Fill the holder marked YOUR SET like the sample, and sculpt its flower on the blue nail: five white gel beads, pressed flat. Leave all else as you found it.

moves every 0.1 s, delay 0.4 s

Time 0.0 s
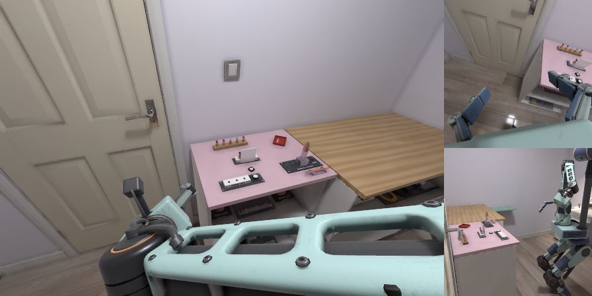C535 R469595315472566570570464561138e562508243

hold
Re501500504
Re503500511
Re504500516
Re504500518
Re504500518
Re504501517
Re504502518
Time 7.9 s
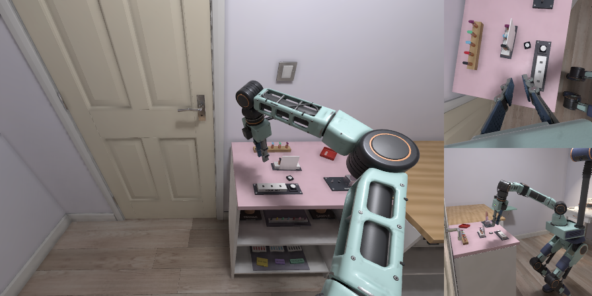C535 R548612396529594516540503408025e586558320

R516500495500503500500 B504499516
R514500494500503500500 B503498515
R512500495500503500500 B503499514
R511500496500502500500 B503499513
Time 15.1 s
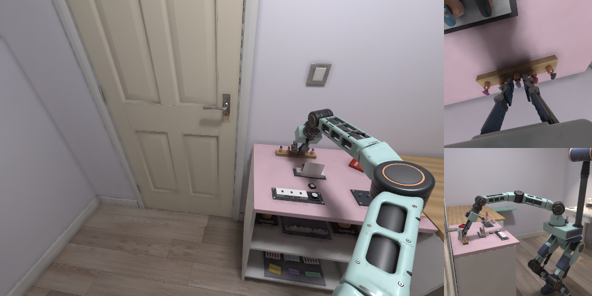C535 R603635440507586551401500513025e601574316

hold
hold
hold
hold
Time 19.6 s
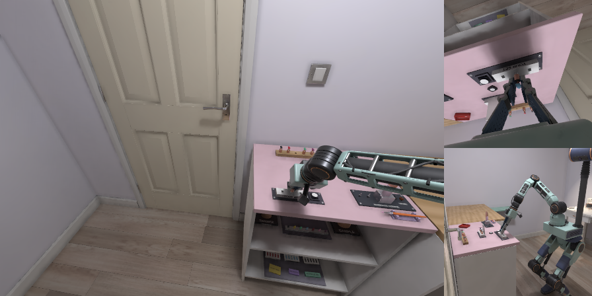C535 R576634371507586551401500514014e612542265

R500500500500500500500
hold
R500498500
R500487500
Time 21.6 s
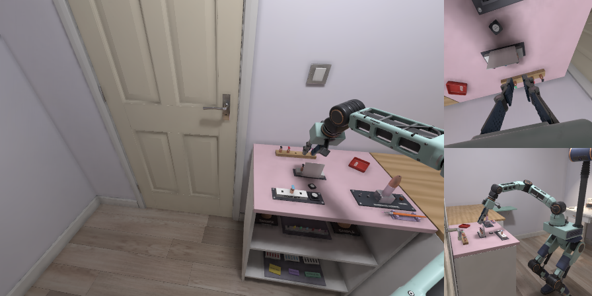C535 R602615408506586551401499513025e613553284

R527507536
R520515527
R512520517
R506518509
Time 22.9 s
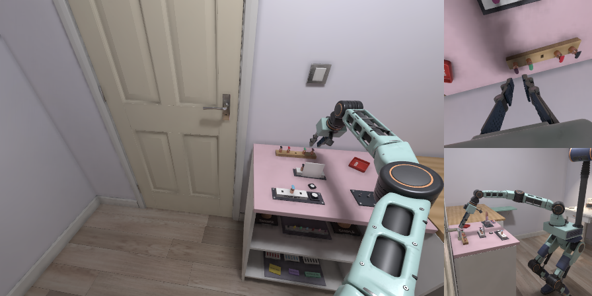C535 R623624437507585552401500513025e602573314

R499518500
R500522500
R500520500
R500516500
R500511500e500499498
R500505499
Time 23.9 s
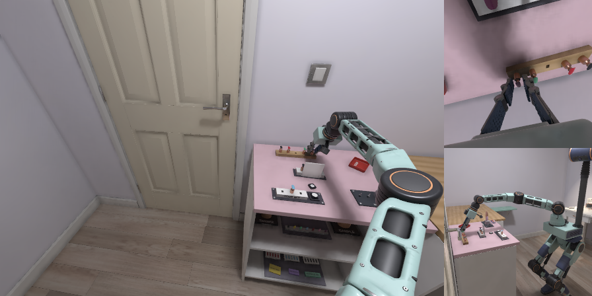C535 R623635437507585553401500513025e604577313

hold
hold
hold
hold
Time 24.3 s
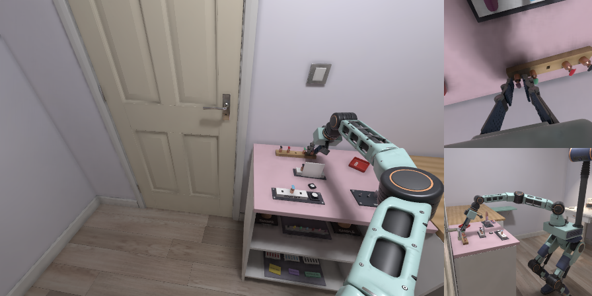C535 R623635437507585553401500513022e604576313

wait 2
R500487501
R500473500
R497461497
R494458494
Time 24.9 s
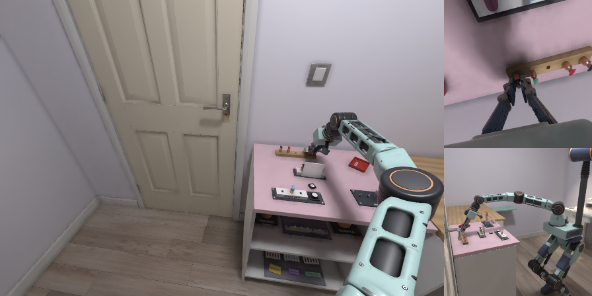C535 R623635437507585553401500513014e604576313

R486464483
R476475472
R470487466
R467496463
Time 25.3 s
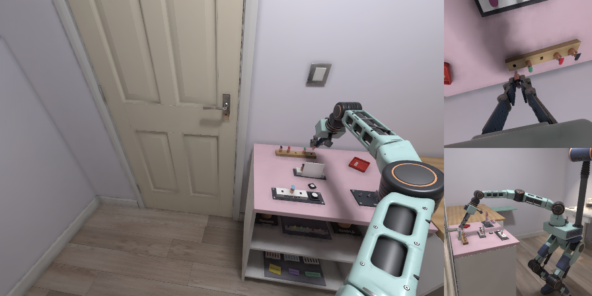C535 R622625437507585553401500513014e603572313

R466501461
R466501461
R466501462
R466501463e499479472
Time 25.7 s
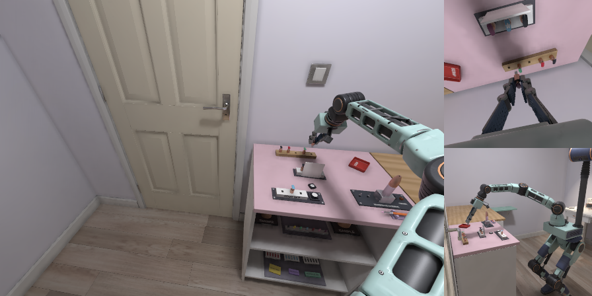C535 R611613424508584553401501514014e607559301

R467501462e497480473
R466500462e494479473
R466500463e492479475
R466501462e490479476
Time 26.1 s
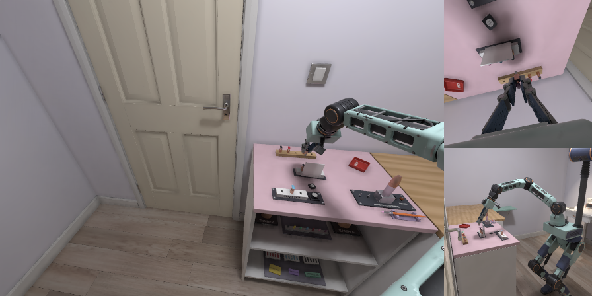C535 R597614407508584553401501514014e609547286

R467502463500500500500e488481477
R467506464e488483479
R471516469
R478527476499500501500
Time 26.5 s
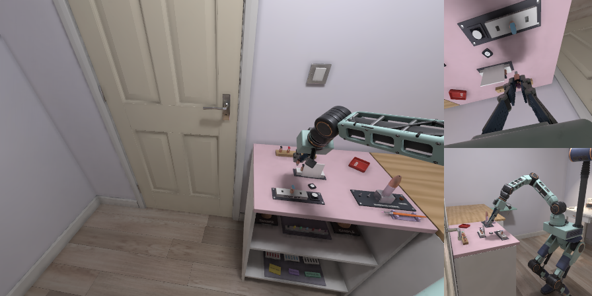C535 R582614390508585553401500514014e606537274

R488531486
R495528494
R498521498
R499514499
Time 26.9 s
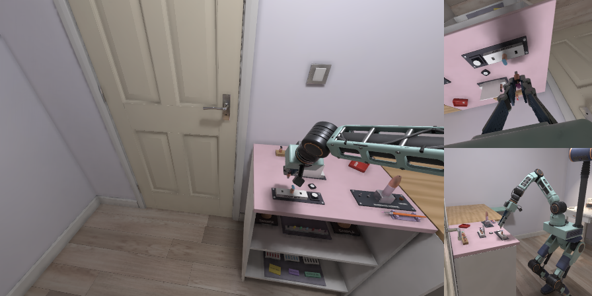C535 R569619376508584553401501514014e601529265

hold
R500501500
hold
hold
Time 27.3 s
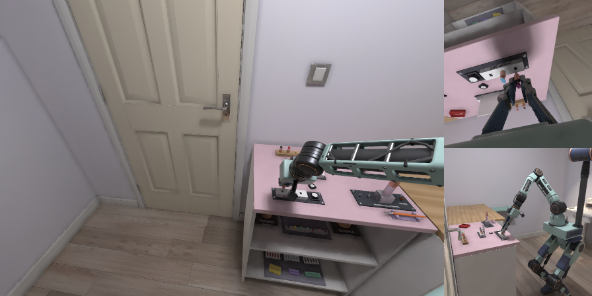C535 R567630373508585552401500514014e599529268

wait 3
R500503500
R500506500
R500506500
R500505499
hold
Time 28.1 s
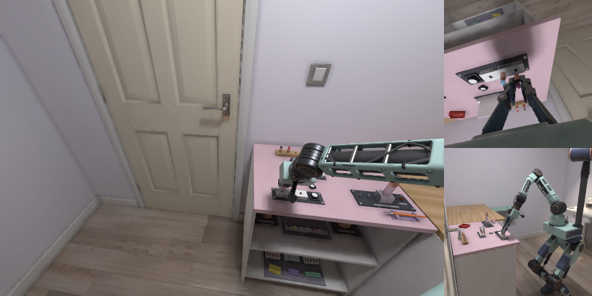C535 R567631373507585552401500514014e599529269

hold
hold
R500500500
R500496500
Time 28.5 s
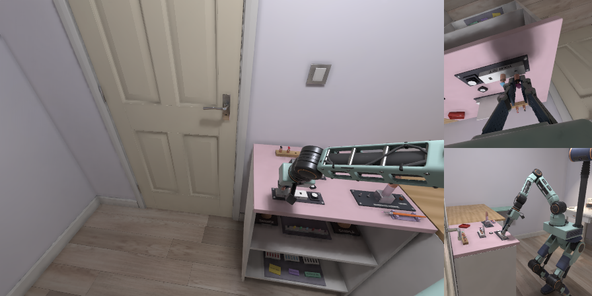C535 R567632373508584553401500514014e599529270

R500495500
R500497499
hold
hold
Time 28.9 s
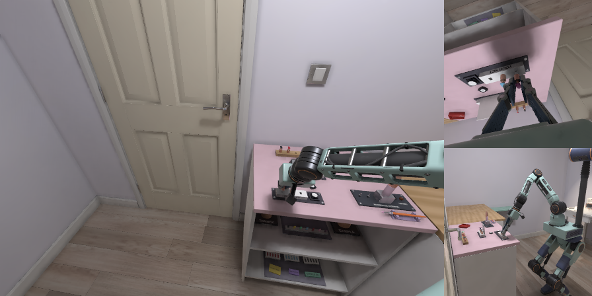C535 R567632372507585553401500514014e599529270

R500502500
R500505500
R500506500
R500505500
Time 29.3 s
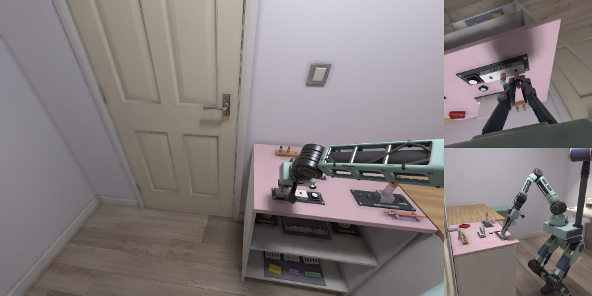C535 R567631372507585552401500514014e599529269

R500503500
hold
R500500500
hold
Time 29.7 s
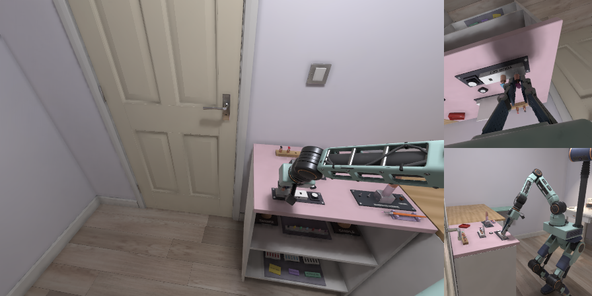C535 R567633372507585552401500514014e599529270

R500501500
R500504500
R500507500
R500505500
R500502500500500500511
hold
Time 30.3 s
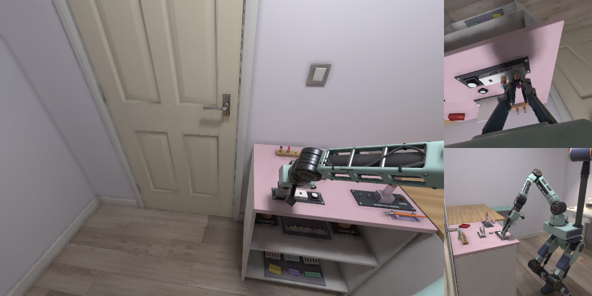C535 R567634372507585552401500514014e599529270

hold
hold
R500497500
R500486500
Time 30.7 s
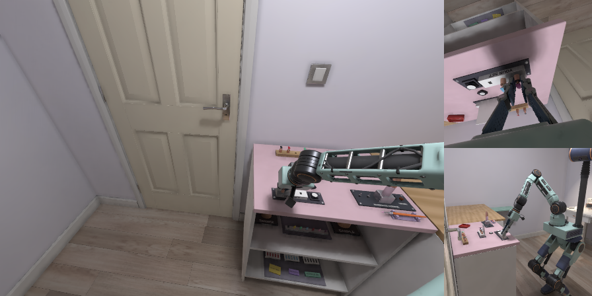C535 R567636372507585552401500514018e600530271

R501474502e497494487
R503469511e500499493
R506472524e503504505
R508484538e505511523
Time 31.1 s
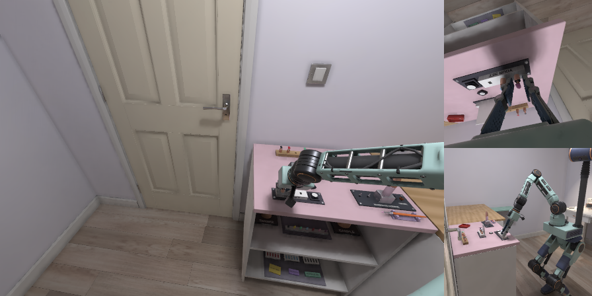C535 R567635372507585552401500514025e600530271

R510496547e507518535
R512502551
R513502551
R513502551
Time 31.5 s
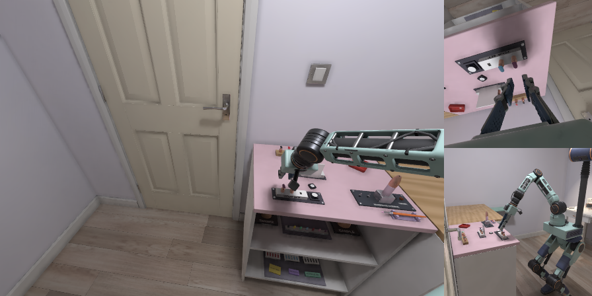C535 R569622380507585552401500514025e600529269

R512502550
R512502551
R513502551
R513502549
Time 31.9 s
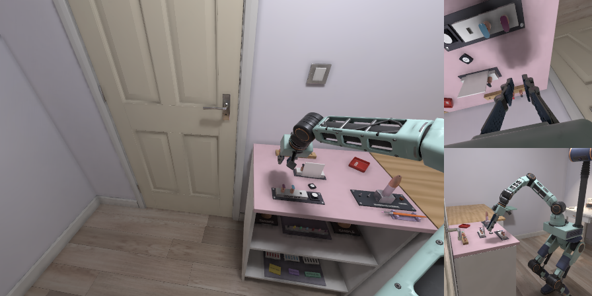C535 R574623402507585552401500514025e602538285

R512501547
R510501540
R508501532
R506501522
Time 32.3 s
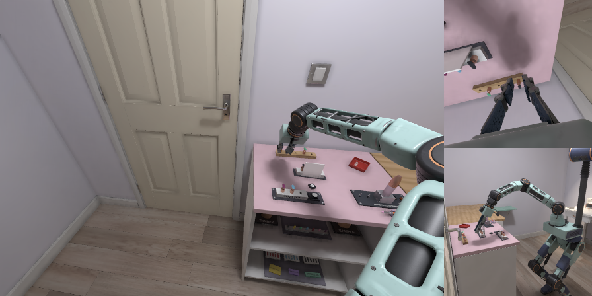C535 R579623424507585552401499514025e600550302

R504501515
R502499507
R501499502501500500500
hold
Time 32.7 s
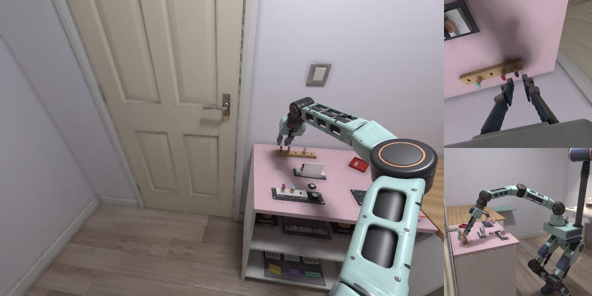C535 R583624440507585552401500514025e594560316

hold
hold
hold
hold
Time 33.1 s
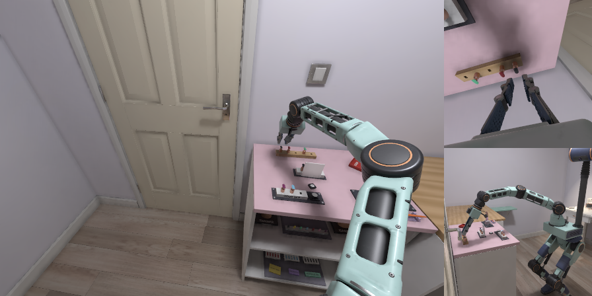C535 R583624442507585553401500514025e592563319

R500509500
R500519500
R500523500
R499520499500499500500
R499515499
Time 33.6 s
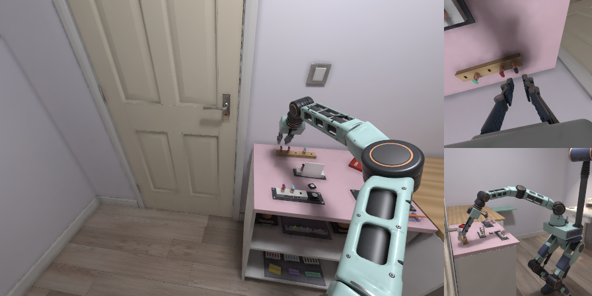C535 R583624442507585553401500514025e592562319

R501511500
R500505500
hold
hold
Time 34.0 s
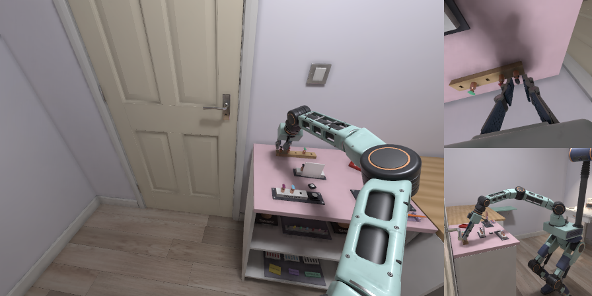C535 R583633442506585553401500513025e593566319

R501500500500500500482
hold
R500500500
hold
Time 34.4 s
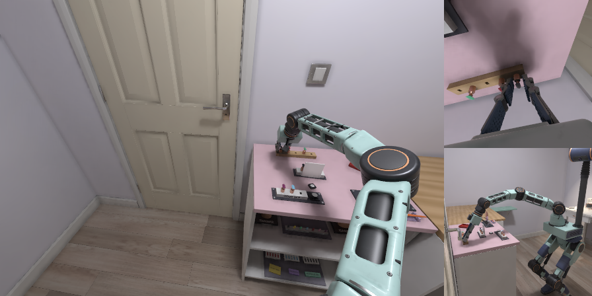C535 R583635442506585553401500513025e594567319

hold
hold
R500487500
R500473498
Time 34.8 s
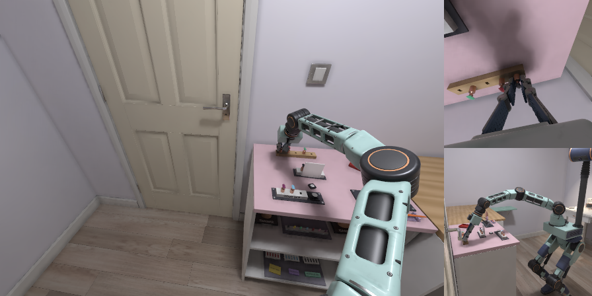C535 R583635442506585553401499513014e594567319

R500464491
R501465483
R501477469
R501492455
R501500449
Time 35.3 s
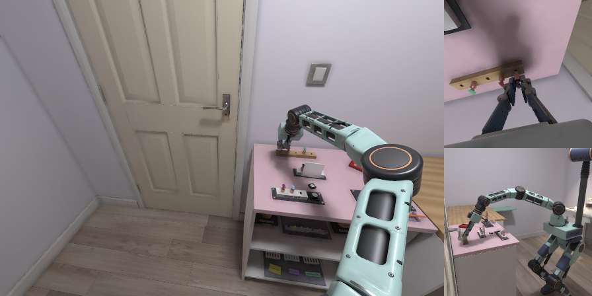C535 R583630442506585553401500513014e594564318

R500501448499500500500e518478458
R500501448
R501501449
R501501449
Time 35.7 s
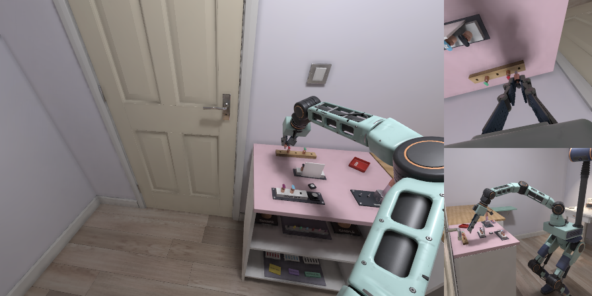C535 R583620429507584553401500513014e599553306

R501501450
R501501450
R501501450e500486456
R501504452499501501500e499490458
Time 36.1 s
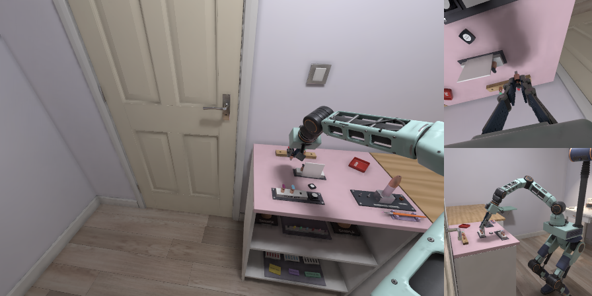C535 R584620406508584553401501513014e605543287

R501509456e498493463
R500517471e500497480
R500524486e502501497
R500522496e502503505
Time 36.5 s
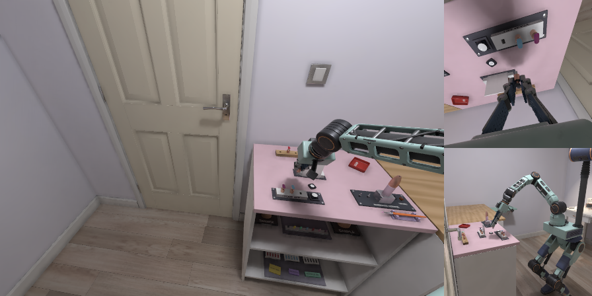C535 R584620384508584553401501513014e606535267

R499514499e501502505
Re501501503
hold
R500500500
